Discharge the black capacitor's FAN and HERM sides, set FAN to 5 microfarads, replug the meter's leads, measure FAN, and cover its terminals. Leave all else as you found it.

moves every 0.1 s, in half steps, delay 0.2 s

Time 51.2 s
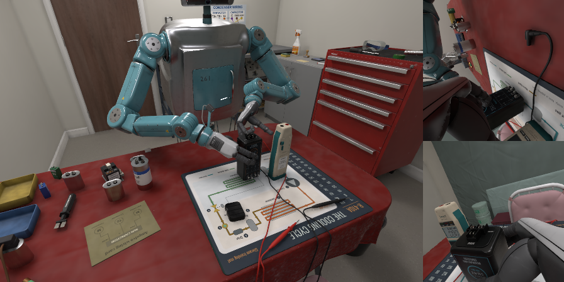C530 R526595397578553534540500408046t514515624i521576625m504576625e414581436 L537598419541550424591485539072t515512623i515395624m506456574e591584509

R498472499 L509528484
L505518491
hold
Rt505527494i499482496
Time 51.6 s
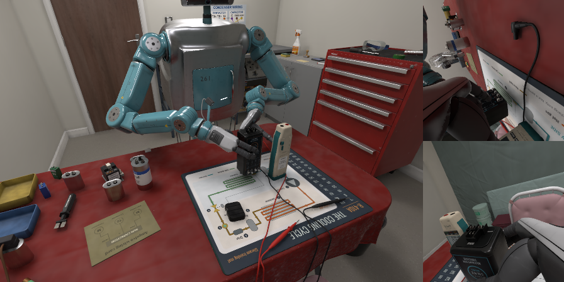C530 R526591397578553534540500408046t514515624i521576625m504576625e414580435 L539603416541550424591485540072t515512623i515395624m506456574e591585510

hold
R500496500
hold
hold
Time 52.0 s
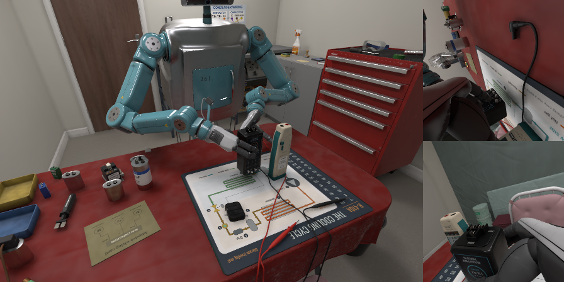C530 R526591397578553534540500408046t515515624i521576625m504576625e414580434 L539603416541550424591485539072t515512623i515395624m506456574e591585510

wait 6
L500500500
hold
L503500497500502500500
L507502492500506500500
L510502486
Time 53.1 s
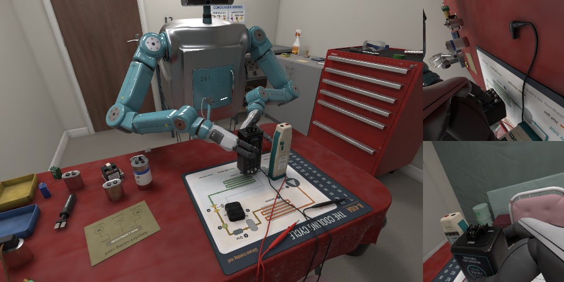C530 R526590397578553534540500408046t515515624i521576625m504576625e414580434 L539603415541550424591485539072t515512623i515395624m506456574e591584510

L508500486
L505502491
L501508496
L500514500
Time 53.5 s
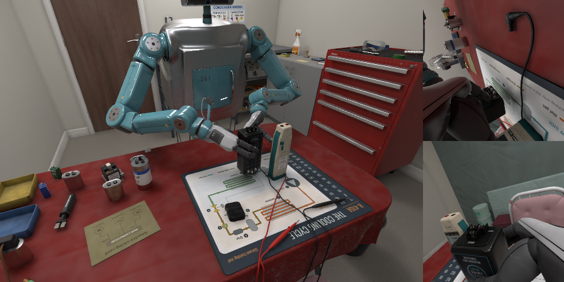C530 R526591397578553534540500408046t515515624i521576625m504576625e414580434 L541604413539550423592485537072t515512623i515395624m506456574e593583509

L500516500
L500514500
L499514502
L498510508
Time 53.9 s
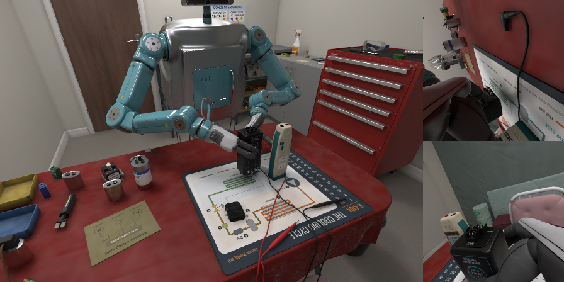C530 R526591397578553534540500408046t514515624i521576625m504576625e414580435 L541606413539550423592485537072t515512623i514394623m506456574e592584510

L493506515i501500500
L490510514
L486518504
L487522496
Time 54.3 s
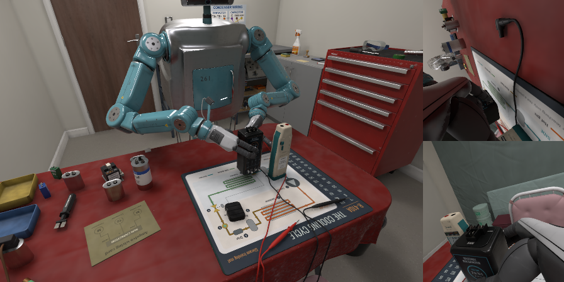C530 R526590397578553534540500408046t515515624i521576625m504576625e414580434 L539609415539550423592485537072t515512623i515394624m506456574e591585511

L488522490
L493516488
L500508485
L503496489
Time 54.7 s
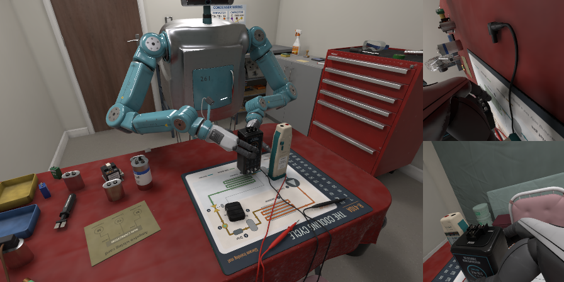C530 R526590397578553534540500408046t515515624i521576625m504576625e414580434 L537613413539550423592485537072t515512623i516394623m506456574e589587511

L504488495
L501484498
L500486500
L500486500
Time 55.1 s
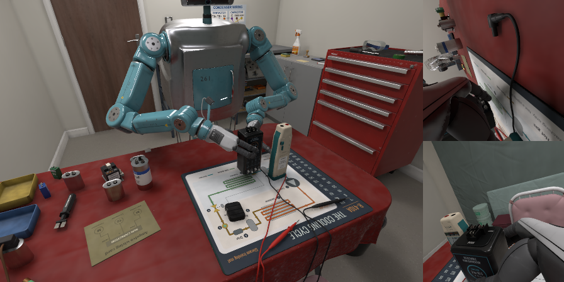C530 R526590397578553534540500408046t515515624i521576625m504576625e414580434 L538612411539550423592485537072t515512623i516394623m506456574e588586509

L500484500i499500500
L496486505
L494490513
L493488517
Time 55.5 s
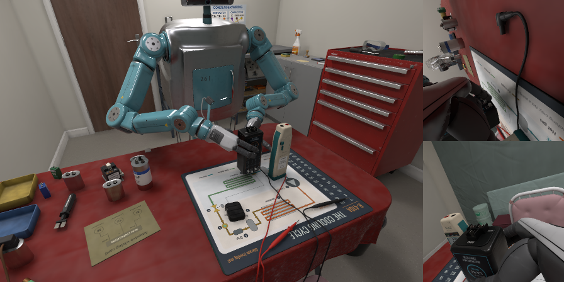C530 R526590396578553534540500408046t515515624i521576625m504576625e414580434 L537609412539550423592485537072t515512623i516394624m506456574e589585508

L490480518i498500500
L493474517i499500500
L493470517
L495476511i501500500
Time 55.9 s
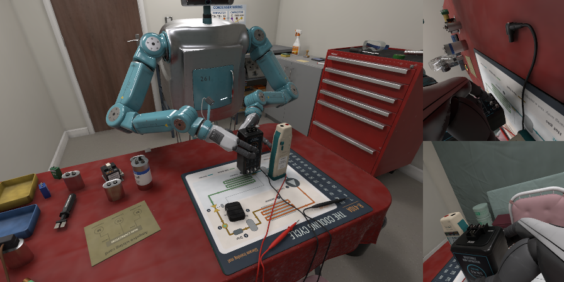C530 R526591397578553534540500408046t515515624i520576625m504576625e414580434 L536605415539550423592485537072t515512623i515394623m506456574e589586509

hold
L500498500
hold
R498498499 L500498500t500499501i500503501
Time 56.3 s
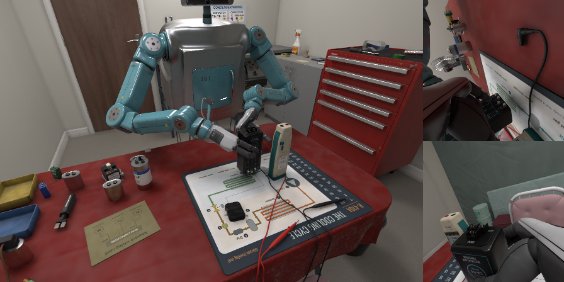C530 R526591397578553534540500408046t515515624i520576625m504576625e414580434 L535602417539550423592485537071t515512623i515396624m506456574e590585509

R492504498 L504476499507506504500t500494501i500508501
R485514493499500502500 L513446498518514510500t500488502i500513501
R480522492 L518426497526520512500t500487501
R480522492 L518422497527520514500t500489500
R483518495 L518422497527520514500t500494499i500506499
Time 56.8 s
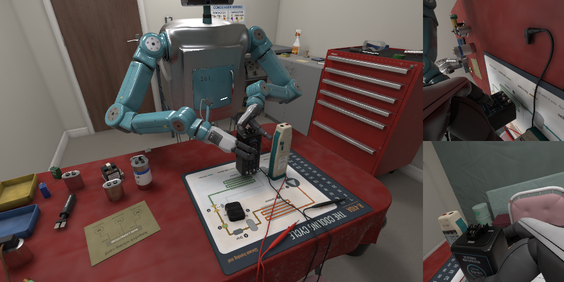C530 R524593396577554534540500408046t515515624i520576625m504576625e412579435 L537595416532558425594486530058t515505624i515408627m506456574e597577503

R489514497 L518424497527520514500t500496498i500509499
R494510498 L519424491527520514500t500492500i500510500
R498506499 L517426486527520514500t500489500i500511500
R498504499 L515424477521514513500t500488500i500512500
